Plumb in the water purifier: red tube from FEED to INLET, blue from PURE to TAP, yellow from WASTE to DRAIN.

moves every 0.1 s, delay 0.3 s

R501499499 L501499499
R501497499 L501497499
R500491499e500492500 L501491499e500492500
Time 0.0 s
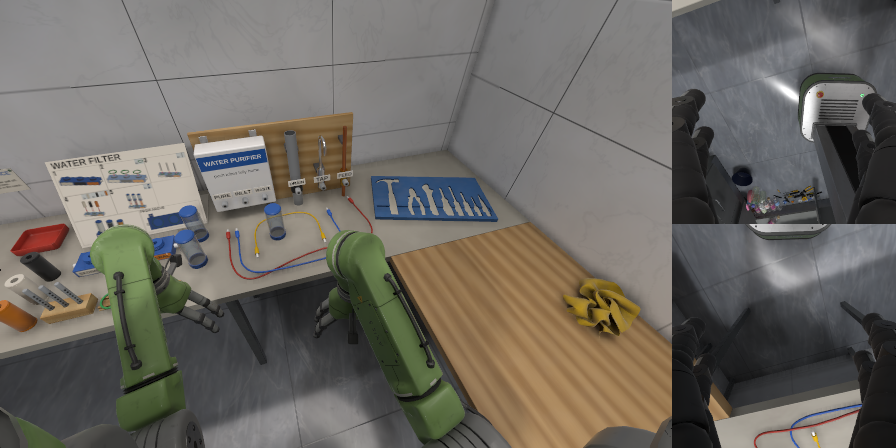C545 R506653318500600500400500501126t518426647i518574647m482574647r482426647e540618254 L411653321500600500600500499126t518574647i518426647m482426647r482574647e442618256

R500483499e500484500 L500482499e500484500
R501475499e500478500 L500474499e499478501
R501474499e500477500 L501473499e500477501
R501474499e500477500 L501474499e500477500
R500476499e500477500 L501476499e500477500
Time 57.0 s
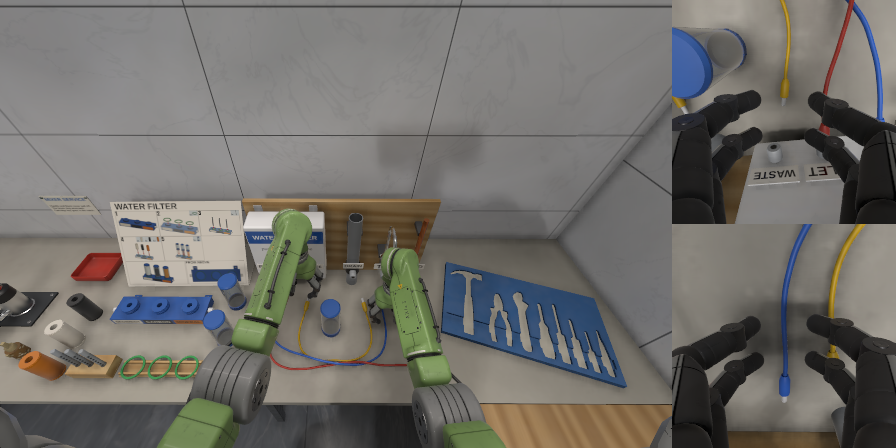C545 R537701348500600499400500496038t518473646i518527647m482527647r482473647e544642272 L474676356501600500401500515038t519527646i518473647m482472646r482528647e457626281

R500507499t500504500i500495500m500495500r500505500
R499514499501499499500t500505500i500494500
R499517499501498499500i500494500m500495500r500506500
R500514499t500505500i500494500m500495500r500506500
R500511499t500505500i500494500m500495500r500506500
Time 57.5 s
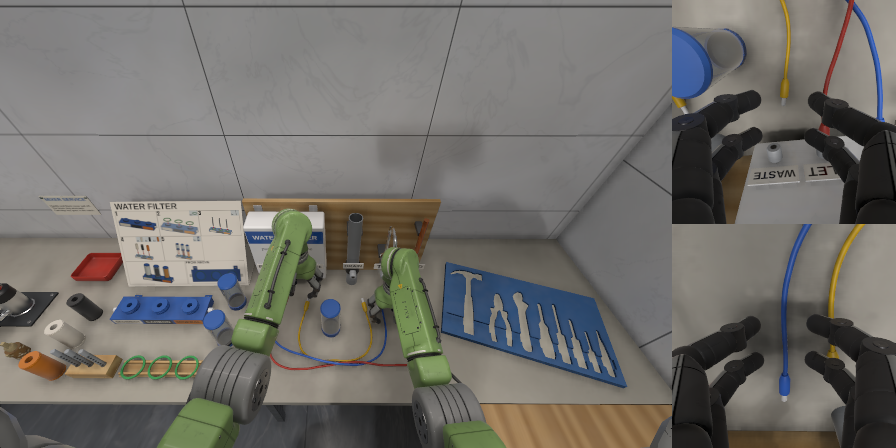C545 R537702348500600499400500496037t518474646i518526647m482526647r482473647e544642272 L474676356501600500401500515038t519527646i518473647m482472646r482528647e457626281

R500508498i500494500m500495500r500506500
Rt500505500i500494500m500495500r500506500
R500502498t500505500i500494500m500495500r500506500
Ri500494500m500495500r500506500
Rt500505500i500494500m500495500r500506500
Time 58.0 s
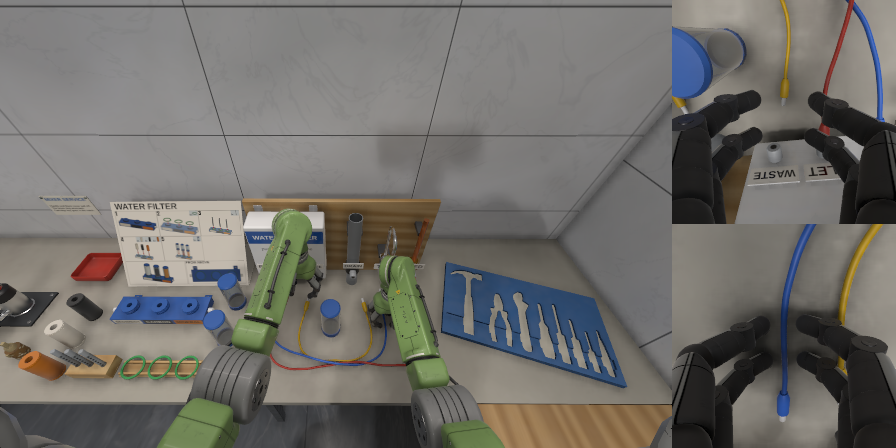C545 R537708348500600500400500494019t518482646i518517647m482519647r482482647e544643271 L474676356501600500401500515038t519527646i518473647m482472646r482528647e457626281

Rt500505500i500495500m500495500r500505500
Ri500495500m500495500r500505500
Rt500505500i500495500m500495500r500505500
Rt500505500i500495500m500495500r500505500
Rt500505500i500494500m500494500r500506500
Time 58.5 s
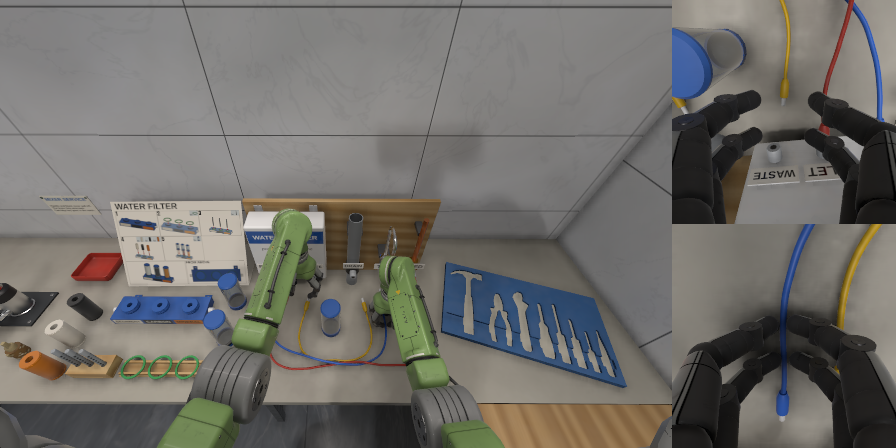C545 R537708349500600500400500494005t518489646i518510647m482512647r482490647e544644271 L474676356501600500401501515038t519527646i518473647m482472646r482528647e457626281

Rt500506499i500493499m500493499r500507499
Rt500507499i500497499m500492499r500508499
Rt500504499i500495498m500495498r500505498
R502503497t500509496i500487494m500487494r500513494
R507501491t500514492i500478489m500479489r500521489
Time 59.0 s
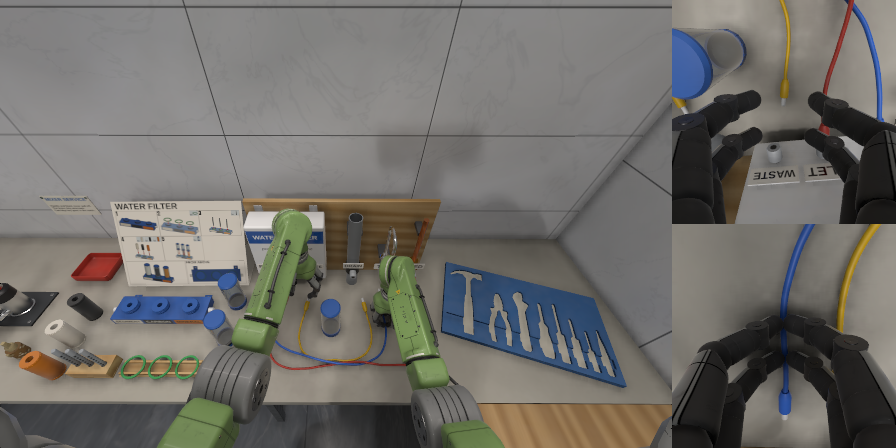C545 R537708349500600501400500494000t518492648i518507648m482509648r482492648e544644272 L474676356501600501401501515038t519527646i518473647m482472646r482528647e457626282

R513497484t500518490i500473486m500474486r500526486
R520497477t500517491
R523497474500501500500
R521500476
R516502481
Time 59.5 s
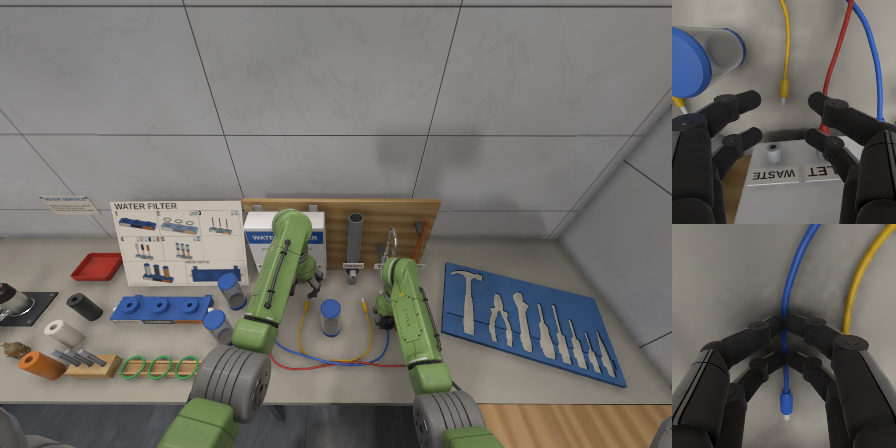C545 R539708346500600500400500494000t518494648i518508648m482508648r482494648e545644268 L474676356501600500401501515038t519527646i518473647m482472646r482528647e457626281

R509502490
hold
hold
R499500499
hold
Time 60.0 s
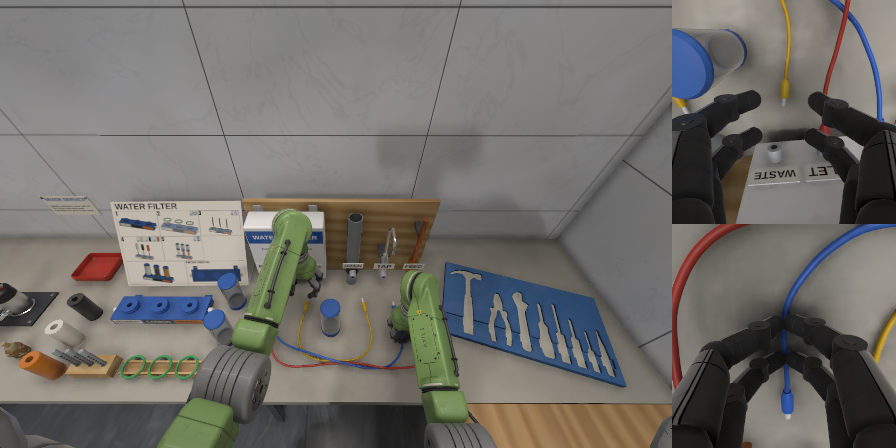C545 R548708336500600500400500495000t518494648i518507648m482508648r482494648e547646259 L474676356501600501401500515038t519527646i518473647m482472646r482528647e457626282

hold
Rt500514493i500478489m500478489r500521489
Rt500500497i500494495m500494495r500504495
Rt500485499i500513498m500512498r500486498
Rt500480499i500520498m500519498r500479498
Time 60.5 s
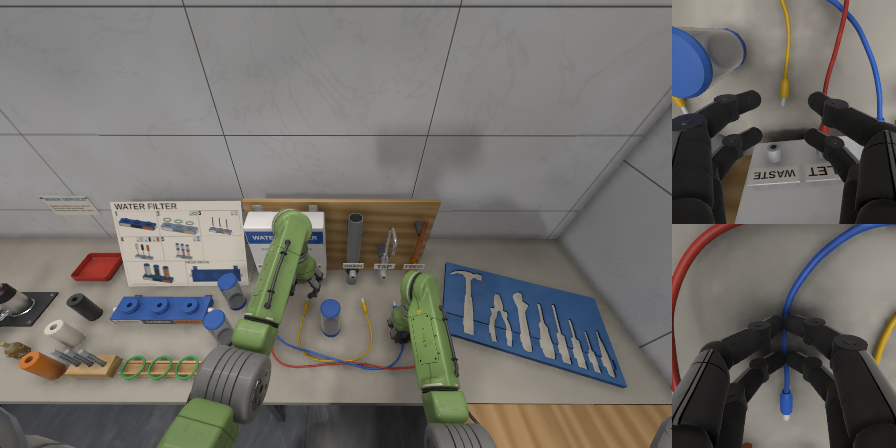C545 R548708336500600500400500495000t518494648i518507648m482508648r482494648e547646258 L474676356501600500401500515038t519527646i518473647m482472646r482528647e457626281

Rt500480500i500523500m500521500r500478500
Rt500490500i500514500m500513500r500487500
Rt500497500i500505500m500505500r500495500
Rt500501500
Ri500499500m500499500r500501500
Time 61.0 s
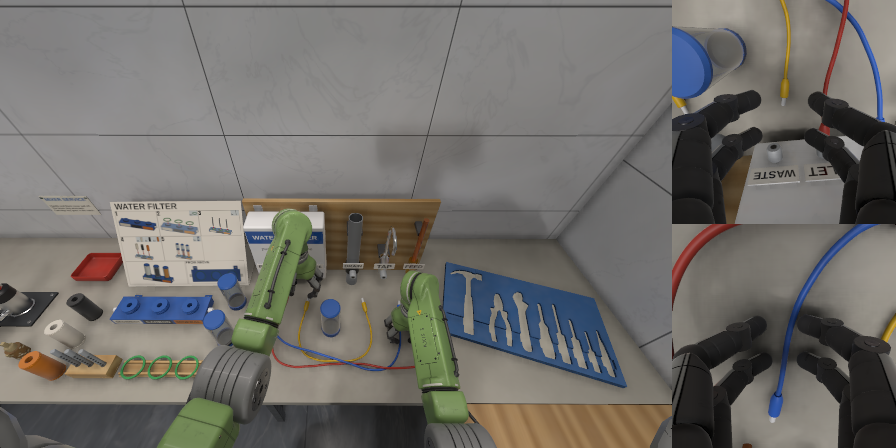C545 R548708336500600500400500495031t518475647i518523646m482523646r482477646e547646258 L474676356501600500401500515038t519527646i518473647m482472646r482528647e457626281

hold
R500494500
R500483501
R500476507
R500476516500501500500
R499483526
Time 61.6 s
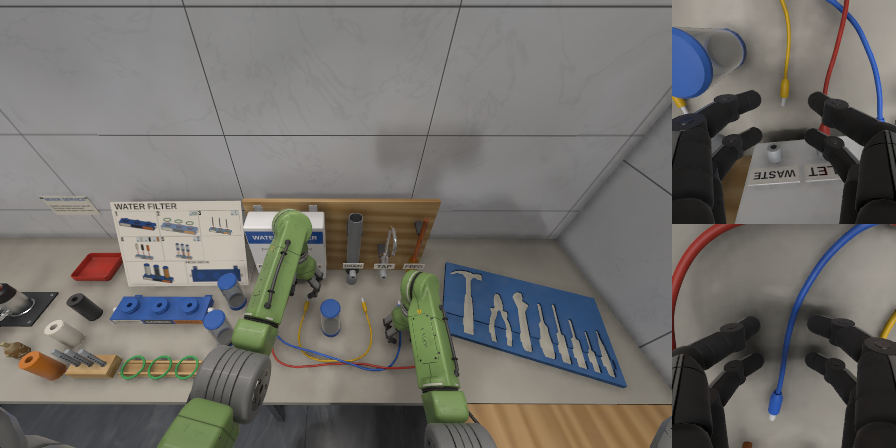C545 R548707336500600500400500495039t518473646i518527646m482527646r482473646e547646258 L474676356501600500401500515038t519527646i518473647m482472646r482528647e457626281

R497491534500501500500
R497499533
R497506524
R498508511
hold
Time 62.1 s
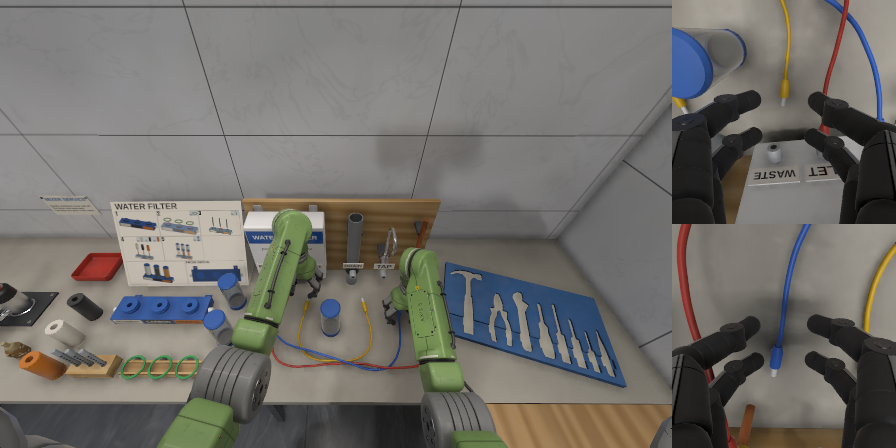C545 R547699350500600500400500496039t518473646i518527646m482527646r482473646e547641272 L474676356501600500401500515038t519527646i518473647m482472646r482528647e457626281

R500500499
hold
hold
hold
Rr500500501
